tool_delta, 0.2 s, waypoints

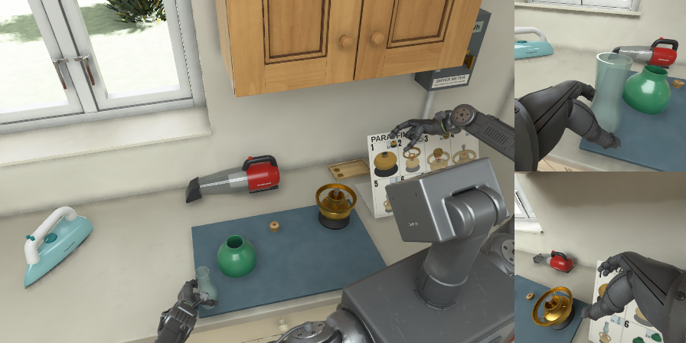R 421 724 1010, -68 71 -18, -25 1 97, 67, tips 12 0 104, 20 79 106, 5 79 105, -8 34 55, -18 33 50. L -197 964 633, 53 71 47, 66 0 -75, 73, tips 13 3 105, 20 -82 105, 5 -82 105, -8 -34 56, -18 -33 50. Base. Camera 1030, -3 63 77, 100 5 0

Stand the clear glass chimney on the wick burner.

R500500500500500500500t500500500i500500500m500501500r500500500l500500500 L500500501500500500501t500500500i500500500m500500500r500500500l500500500 B500500500
